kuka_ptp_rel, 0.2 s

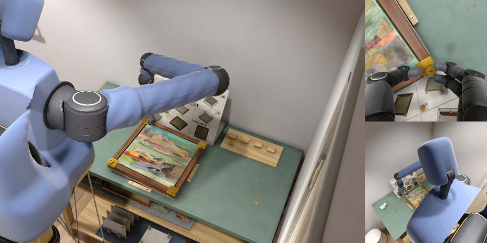R joints 78 29 -104 98 -72 -14 106, 705 -95 70, 0 -1 -100, 60 80 -1, 24, tips 0 -21 158, 15 24 165, -15 26 162. Torso joints 928. Base. Camera -646 -861 1571, 66 28 -70, 43 -90 5

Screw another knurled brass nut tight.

PTP_REL {A1 1.43, A2 3.97, A3 -1.09, A4 1.38, A5 1.09, A6 0.95, A7 -5.66}
GRIP(37.4)
SET_thumb({thumb_x 0.0, thumb_y -7.5, thumb_z 1.1})
SET_index({index_x 0.0, index_y 11.3, index_z -0.5})
SET_middle({middle_x 0.0, middle_y 8.6, middle_z -0.3})
SET_base({forward 0.1, left 0.3, turn_left 0.07})
